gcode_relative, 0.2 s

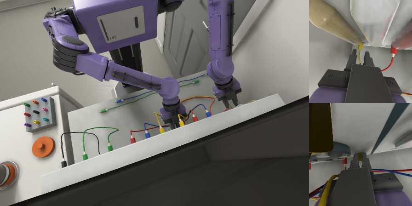R 626 69 107, 64 -2 -77, -2 -100 0, 14. L 604 342 129, 53 32 -78, -3 -92 -40, 25. Base. Camera 717 -67 776, -34 13 -93, 34 94 0

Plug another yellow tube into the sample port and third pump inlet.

T1 G91 G1 X-4.2 Y1.2 Z0.5 A0.2 B0.2 C0.0 S8.5
M100 (base) 0.6 0.0 0.0
